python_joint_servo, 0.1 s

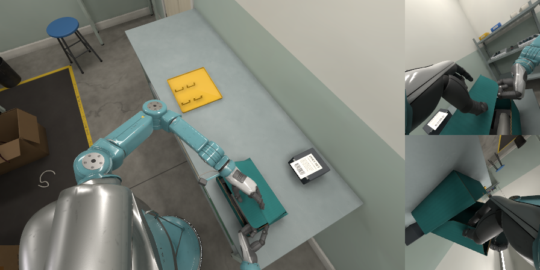R joints 25 54 -52 119 11 0 -71, 482 -109 116, 95 31 7, -28 92 -28, 1, tips 16 27 123, 19 40 121, 6 45 63. L joints 73 39 -75 115 61 -27 25, 469 -33 195, 8 -55 -83, -51 69 -51, 45, tips 18 -6 124, 15 -89 126, 7 -43 74. Torso joints 282. Base. Camera 282 -81 939, 19 43 -88, 89 -46 -3
right.servo_j([0.435, 0.939, -0.913, 2.076, 0.185, 0.001, -1.246])
right.gripper.move(0.001)
right.move_thumb(0.016, 0.027, 0.123)
right.move_index(0.019, 0.040, 0.121)
right.move_middle(0.006, 0.045, 0.063)
left.servo_j([1.277, 0.685, -1.317, 2.005, 1.064, -0.479, 0.443])
left.gripper.move(0.045)
left.move_thumb(0.018, -0.006, 0.124)
left.move_index(0.015, -0.089, 0.126)
left.move_middle(0.007, -0.043, 0.074)
torso.move(0.282)
base.move(0.000, 0.000, 0.000)

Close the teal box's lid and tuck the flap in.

right.servo_j([0.438, 0.941, -0.915, 2.078, 0.184, 0.001, -1.248])
right.gripper.move(0.000)
right.move_thumb(0.013, 0.057, 0.112)
right.move_index(0.025, 0.016, 0.104)
left.servo_j([1.278, 0.676, -1.340, 1.960, 1.096, -0.445, 0.395])
left.gripper.move(0.049)
left.move_thumb(0.014, -0.002, 0.124)
left.move_index(0.015, -0.089, 0.125)
left.move_middle(0.007, -0.043, 0.075)
